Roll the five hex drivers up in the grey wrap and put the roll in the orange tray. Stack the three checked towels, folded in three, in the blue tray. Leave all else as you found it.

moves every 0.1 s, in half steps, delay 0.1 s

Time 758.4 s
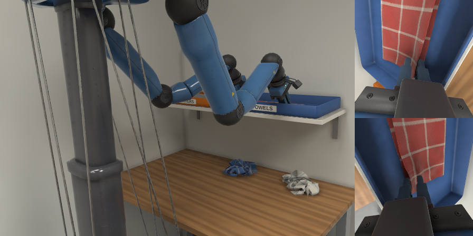C511 R616556575540582541557443559015e542543499 L579556610540582541442557441015e486536561

R478452474502500498503 L474450477502500500504
R474448467 L467448472
R471448459502500498505 L460450468503500497505
R467464452 L455466465
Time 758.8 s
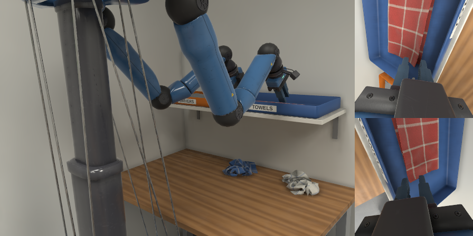C511 R610544568541581541557442558027e541544497 L572544604540582541443558442028e483538558

R462486447502500500506 L448486460500500500505
R456498440 L441496456500500500500
R455500434500500500503 L436500453500500500503
R461500443 L443500457
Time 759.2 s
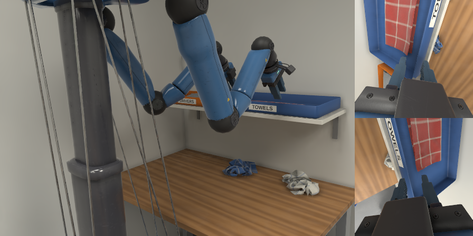C511 R602541557541581542556441558033e536547491 L562541596541581542443559442033e477543554

R470500455 L458500466
R485500477 L478502482
R497502495
hold
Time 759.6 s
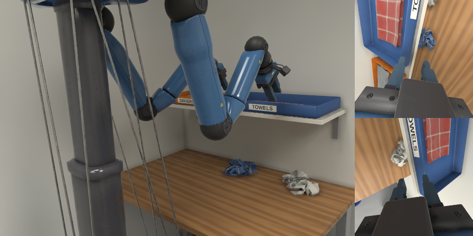C511 R595541547542580543556441557036e530550484 L552541589541581542443559442036e470546551

hold
hold
R498498498 L498498498
R495496497 L495498497
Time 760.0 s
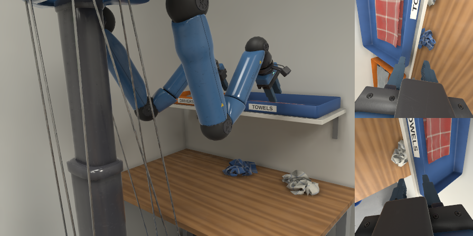C511 R596541548541581542556441558036e530550484 L553541589541581542443558442036e470546551

L495498497
R498500498
hold
hold
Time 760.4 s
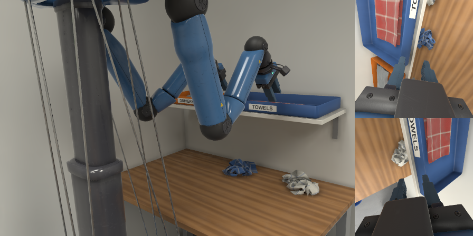C511 R595541547541581542556441558036e530550484 L552541589541581542443559442036e470546551

hold
R498516492500502502500 L490516500
R497536484499504504500 L476536503498500502500
R497554476499506506500 L465554508497500503500
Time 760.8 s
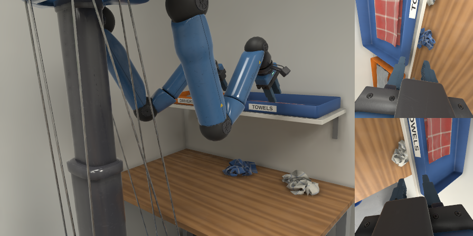C511 R595542547541581542557441557036e529551483 L552542589541581542443558442036e469547550

R498566474499506506500 L461566509495500503500
R501574475498508509500 L464574512495500505500
R504576481498508509500 L469576515495498505500
R511578485502512508500 L473578518495496503500
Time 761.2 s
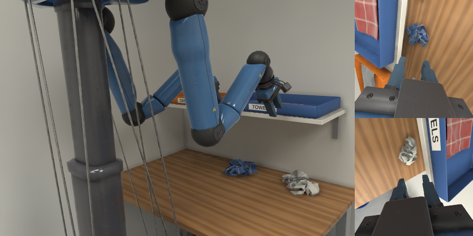C511 R595557541538584539563445555036e522553476 L544557591538584539441555440036e457551549

R516578488504516509500 L478578519496496501500
R516576490504516509500 L482576518496496499500
R519576492504516509500 L484576520496494499500
R521578495506516507500 L486578521496494499500
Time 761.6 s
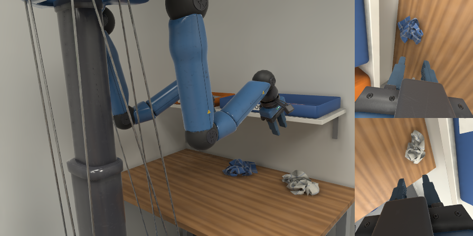C511 R598574539536585537572449547036e518554472 L539574595536586537442552437036e448553547

R524576499506516507500 L489576523496494499500
R523562501504514507500 L492562518
R517542502503510505500 L497544513498498500500
R509522502 L499522506
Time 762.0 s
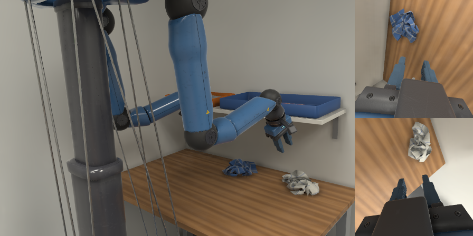C511 R603591538535586536580452536036e518554471 L536590600535586536445550433036e444553547

hold
hold
hold
hold
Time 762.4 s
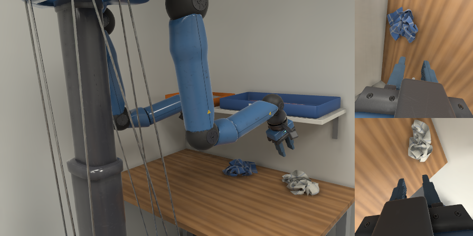C511 R604593539535586536581453534036e519554472 L536593601535587535446549432036e444553547

L500500500
R502500502 L502502502
L502502502
R502500502 L502500502
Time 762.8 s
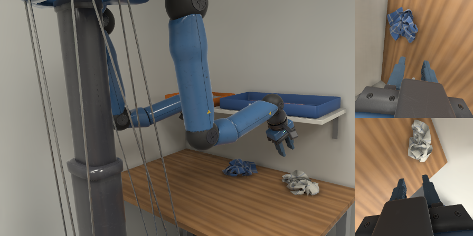C511 R604593539535586536581453534036e519554472 L536594601535587535445549432036e444553547

hold
hold
hold
R500504500 L500504500
R500516500e500516500 L500516500e498516498
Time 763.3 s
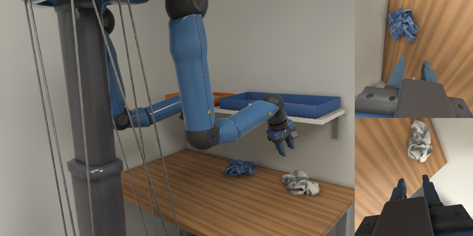C511 R605594539535586536581453534036e519554472 L537594601535587535446549432036e444553547

R500532498e500534500 L498532500e498534498
R500544498e500542500 L500544500e498542498
R500550500e500540500 L500550500e498540498
R498544500e500540500 L500544500e498540498
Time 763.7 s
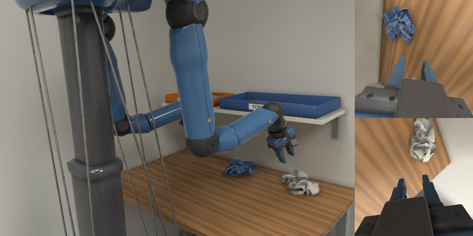C511 R605603539535586536581453534036e519562472 L537603601535587535446549432036e444562547

R498538500e500540500 L500538500e500540500
R500538500e500540500 L500536500e500540500
R500536500e500540502 L500536500e500540500
R500526500e502540502 L500526500e500540500
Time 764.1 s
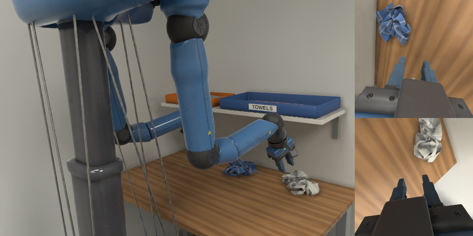C511 R604611539535586536581453534036e519568472 L537611601535587535446549432036e444568547

L500510500
hold
hold
hold
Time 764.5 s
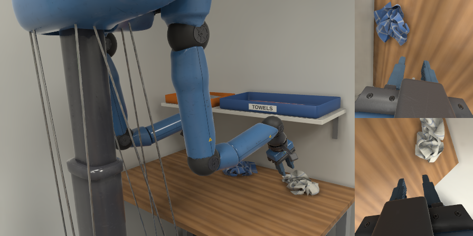C511 R605613539535586536581453534036e519574472 L537613601535587535446549432036e444573547

hold
R501504504502506500500
R504508507505514497497
R506512511507522496500
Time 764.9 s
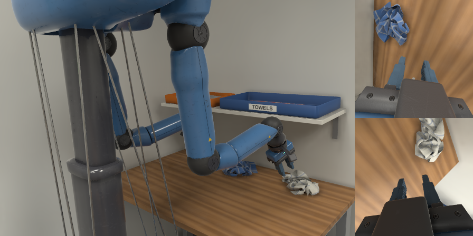C511 R605614539537586536582452530036e519573472 L537613601535587535446549432036e444573547

R507514515509526496500
R510514516511528494500
R512516516511528494500
R514518517511528495500
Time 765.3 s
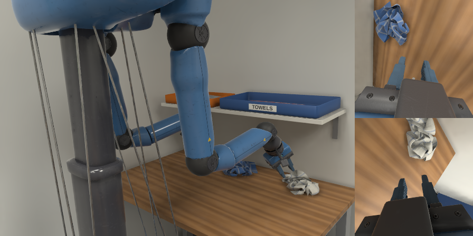C511 R607617542547582533584447510033e518574472 L536613601535587535446549432036e444573547

R516518519511528495497
R518518517511528494500
R520518516511528494500
R520518518511528495500
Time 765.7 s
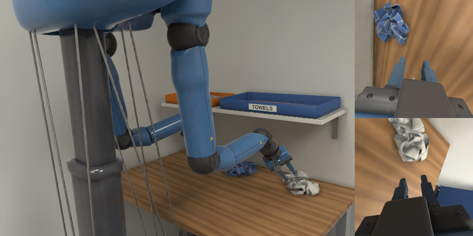C511 R611622546557577529582444487030e519573474 L537613601535587535446549432036e444573547

R520520518511528495500
R520522518509528496500
R522522518509528496496
R524522517509526496500
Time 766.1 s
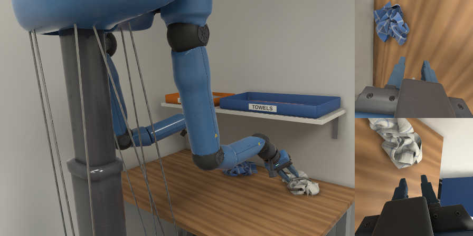C511 R616627551566572520573443463030e524572481 L537613601535587535446549432036e444573547

R528522516509524496494
R534524515509524496500
R536526515509524496500
R540526516509522496500
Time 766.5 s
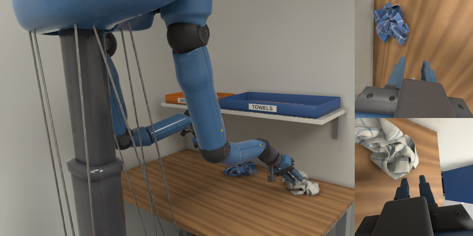C511 R623632554571569513564443448024e529570487 L537613601535587535446549432036e444573547

R542526515509522496500
R535520511507518496500
R524514507504512499500
R511508504502508500497
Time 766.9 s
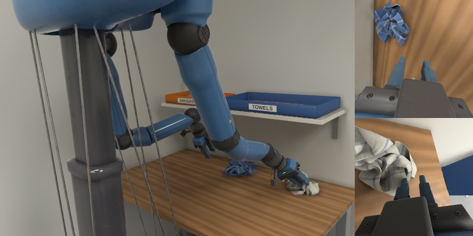C511 R631637557575566506554445436024e539564498 L537614601535587535446549432036e444573547

hold
R498500498
hold
hold
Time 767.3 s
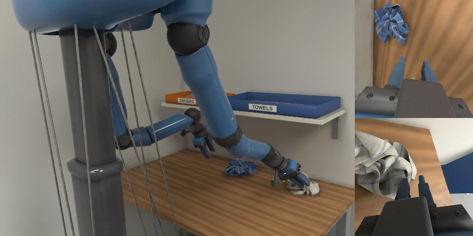C511 R632638557575566504552445434021e541562501 L537613601535587535446549432036e444573547

hold
R502502500
R506504501502498500500
R508506500502498498500
R508508498502498498500
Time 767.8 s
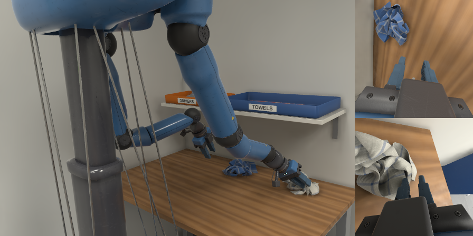C511 R633638557575565506552445435021e542562501 L537613601535587535446549432036e444573547

R508506500502498498500
R508508500
R508508500502498498500
R508506500
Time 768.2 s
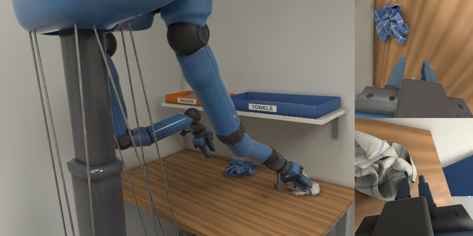C511 R635640557577564507552445435021e545560503 L537613601535587535446549432036e444573547

R508506498502498498500
R508506498
R508508500502498498500
R509506502
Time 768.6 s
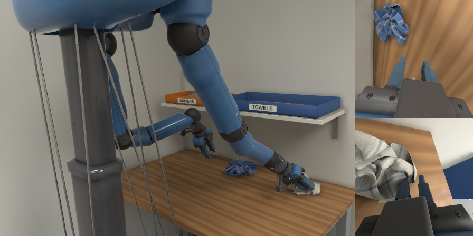C511 R637642557577563509552445435021e546558504 L537613601535587535446549432036e444573547

R506508501502498500500
R508508500503498497500
R506508499
R504504501
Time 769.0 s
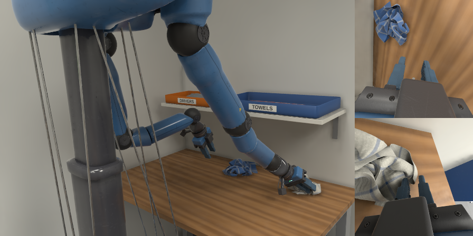C511 R638644557578561511552445435021e552553509 L537613601535587535446549432036e444573547

R502502500e508492507
Re497504497
hold
hold
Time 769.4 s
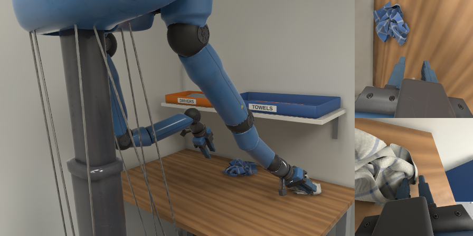C511 R639644557578561511552445434021e553552510 L537614601535587535446549432036e444574547

hold
hold
R500500500500500500479
hold
hold
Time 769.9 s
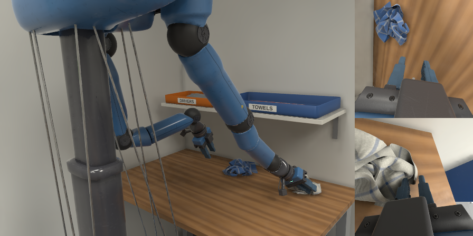C511 R639644557578561511552445435021e553552510 L537613601535587535446549432036e444574547

hold
hold
hold
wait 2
R494494499 L498500498499500496500
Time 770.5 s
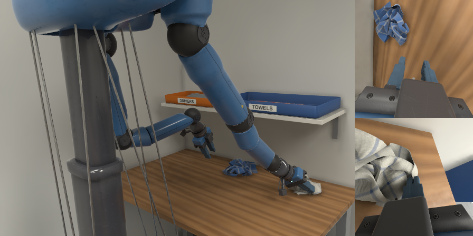C511 R639644557578561511552445434002e553552510 L537613601535587535446549432036e444574547

R483486496 L498498498497500495500
R467476491 L494496499492500493500
R458466487 L489494498490500492503
R453462482499496496500 L485494499490500490500
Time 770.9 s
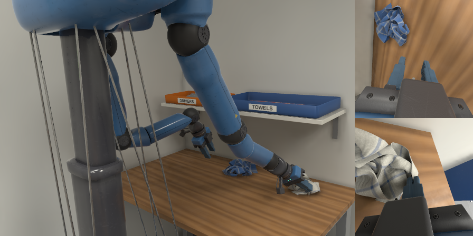C511 R635641556578562511552445434002e543561501 L536613601538587533447549431036e443574547

R450458478499492494500 L484494501489500488500
R444454469495488489500 L480492502486500485500
R436448461493484485500 L476490501484500483503
R431442456494482483500 L472488504484500481500
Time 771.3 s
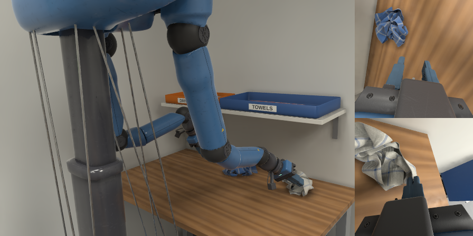C511 R623632551580559514554442439002e528571486 L532612602546585525452547426039e439574545

R433438455494482483500 L470488504484500481500
R439434466492482483500 L470488504484500483500
R448430479492482483500 L470490504484500483500
R456426493494482483500 L473490506484500483500
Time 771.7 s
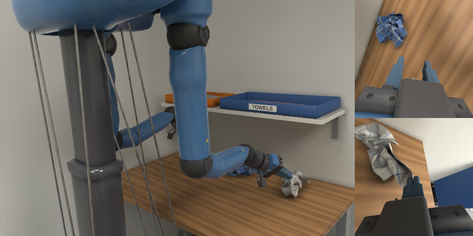C511 R608619543583551523555433449002e512574467 L526609602557581514458543420041e434574541

R460420503494482483500 L474490504484500485504
R461412509492482483500 L474490504484500485500
R459408511493482485500 L474492504484500485506
R458404515493482485500 L474492504484500485500
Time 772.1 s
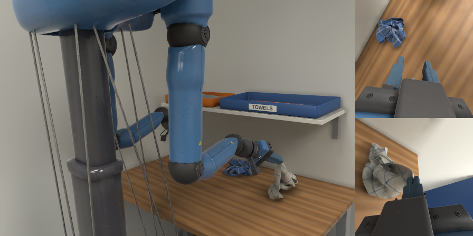C511 R599601542585542532552424461002e505573457 L520607604567574504463538415041e432574539

R457400520495484485500 L474492504486500485507
R458398524495484485500 L476490503486500485500
R460400525493482485500 L478490503484500485500
R461404529493482485500 L478492503484500485500
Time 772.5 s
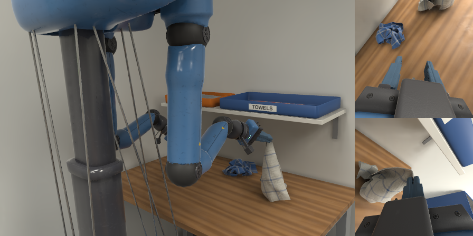C511 R589579547584535541548417472002e504573452 L514605604575565496467532411049e432574537

R462404531495482485500 L478492503484500485503
R462406533495482485500 L480492502486500485500
R463408535493482485500 L480492504486500485500
R461410537493482485500 L480492502486500485500
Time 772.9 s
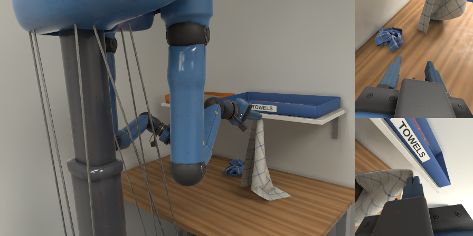C511 R580558553581528551542411483002e507573454 L509603605583555489471525408052e433574537

R459410538495482485500 L482494502487500487503
R458412540495482485500 L482494502485500487500
R456414542493482485500 L482492502484502485500
R456414542493482485500 L482492502486500485500
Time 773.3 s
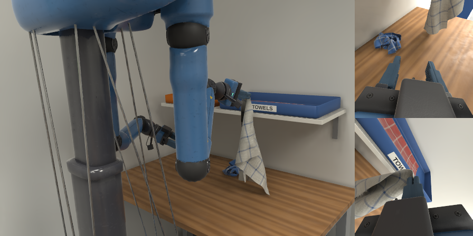C511 R570535563576521562532405494002e512574469 L505601606589542483473517405055e434574539

R456416542495480485500 L484494503486500485503
R456420542495480485500 L484494501484500485500
R455420545493482485500 L484494500484500483500
R453422547492482483500 L485494499484500483500
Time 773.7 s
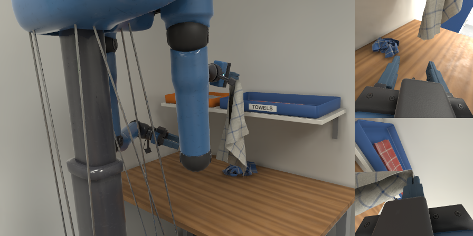C511 R561519572569517570522403502002e514573482 L501600606593531479475510404058e434574540

R455428547492480483500 L486494501484502483500
R463444537495484487500 L488494501487500487500
R473460526496488493500 L492496500490500490503
R487478513
